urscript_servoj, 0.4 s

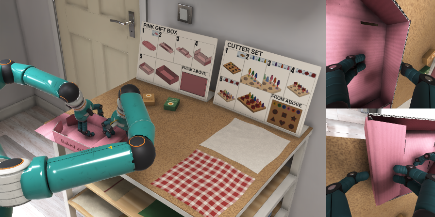R joints 111 65 -70 94 106 -79 -43, 550 -119 55, -4 30 -95, -11 95 30, 48, tips 0 -32 129, 12 33 131, -12 33 130. L joints 116 47 -77 104 -117 86 91, 588 50 35, 48 6 -88, 87 11 48, 66, tips 0 42 142, 12 -42 144, -12 -42 144. Torso joints 343. Base. Camera -197 -973 897, 65 55 -53, 64 -76 0
servoj([1.9295, 1.1258, -1.2141, 1.6393, 1.8492, -1.3855, -0.7451]) # right
rq_move(158) # right
set_thumb([0.000, -0.032, 0.129]) # right
set_index([0.012, 0.033, 0.131]) # right
set_middle([-0.012, 0.033, 0.130]) # right
servoj([2.0195, 0.8287, -1.3485, 1.8143, -2.0362, 1.5086, 1.5831]) # left
rq_move(121) # left
set_thumb([0.000, 0.042, 0.142]) # left
set_index([0.012, -0.042, 0.144]) # left
set_middle([-0.012, -0.042, 0.144]) # left
set_torso([0.343])
set_base([0.000, 0.000, 0.0000])

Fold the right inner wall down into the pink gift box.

servoj([1.9071, 1.1167, -1.2262, 1.6404, 1.8268, -1.3693, -0.7470]) # right
rq_move(154) # right
set_thumb([0.000, -0.032, 0.130]) # right
set_index([0.012, 0.034, 0.133]) # right
set_middle([-0.012, 0.034, 0.132]) # right
servoj([2.0105, 0.8239, -1.3610, 1.8221, -2.0522, 1.5048, 1.5935]) # left
rq_move(129) # left
set_thumb([0.000, 0.034, 0.141]) # left
set_index([0.012, -0.046, 0.145]) # left
set_middle([-0.012, -0.046, 0.145]) # left
